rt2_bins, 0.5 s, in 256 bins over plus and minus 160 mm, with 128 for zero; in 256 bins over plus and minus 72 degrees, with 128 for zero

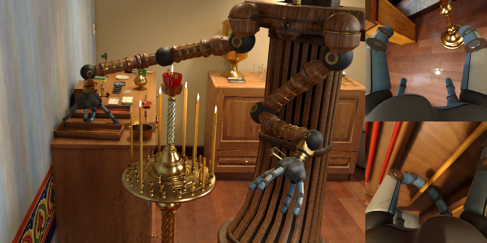R 541 -866 1, 1 1 -100, 82 57 1, 17, tips 0 -18 163, 145 0 158, 0 18 163, -142 0 161. L 520 251 -7, 69 -13 -71, -17 -99 2, 195, tips 0 110 179, 110 0 179, 0 -110 179, -110 0 179. Camera 1906 985 852, -71 -62 -34, -67 74 4

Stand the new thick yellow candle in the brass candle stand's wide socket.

0 128 128 128 128 128 128 248 128 132 128 127 128 129 128 124 127 128 128 128 128 128 128 128 128 128 0 128 128 128 128 128 128 128 128 128 128 128 128
